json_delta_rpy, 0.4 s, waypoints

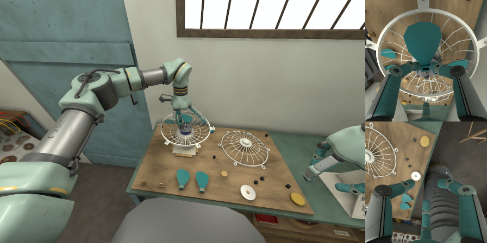R 306 -324 288, 0 0 -100, -98 21 0, 54, tips 0 -35 146, 31 18 146, -31 18 147. L 569 76 206, -4 -3 -100, 88 47 -5, 80, tips 0 17 146, 14 -10 146, -95 -55 130. Base. Camera 110 10 594, 76 10 -64, 13 -99 0

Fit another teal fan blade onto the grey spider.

{"right": {"position": {"x": -0.2, "y": -0.1, "z": 0.0}, "grip": 0.39, "thumb": {"thumb_x": 0.0, "thumb_y": 0.5, "thumb_z": 0.0}, "index": {"index_x": 0.8, "index_y": 0.4, "index_z": -0.1}, "middle": {"middle_x": -0.2, "middle_y": -0.1, "middle_z": 0.0}}, "left": {"position": {"x": -0.5, "y": -0.7, "z": -11.6}, "rotation": {"roll": 0.0, "pitch": 0.1, "yaw": 0.0}, "grip": 0.46, "thumb": {"thumb_x": 0.0, "thumb_y": -4.5, "thumb_z": -1.4}, "index": {"index_x": -5.8, "index_y": 6.7, "index_z": -3.4}, "middle": {"middle_x": 0.0, "middle_y": 0.1, "middle_z": 0.1}}}
